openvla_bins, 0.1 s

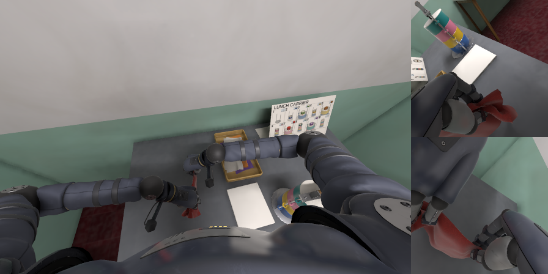R -57 174 662, 5 54 84, -100 -3 8, 0, tips 14 39 125, 20 53 126, 4 50 126, -12 47 122, -27 49 110. L -67 291 581, 0 58 81, -100 -5 4, 0, tips 16 -44 122, 21 -58 125, 4 -57 125, -12 -53 122, -28 -55 109. Base. Head -9 54. Camera 785, 0 -58 -81

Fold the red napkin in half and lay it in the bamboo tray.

128 127 129 128 128 128 0 128 128 128 128 128 128 128 128 128 128 128 128 128 128 128 129 127 129 128 128 128 0 128 128 128 128 128 128 128 128 128 128 128 128 128 128 128 128 128 128 128 128
